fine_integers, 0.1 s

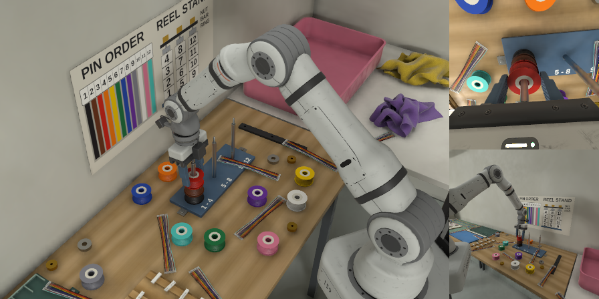R 324 -502 879, -7 10 -99, -81 -59 0, 55. Base. Camera 627 495 1896, -27 -70 -66, -93 36 1
32447,-50153,87921,-27449,13973,1668,5451,0,0,0

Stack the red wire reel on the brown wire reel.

32452,-50156,87901,-27459,13975,1644,6951,-1,0,0
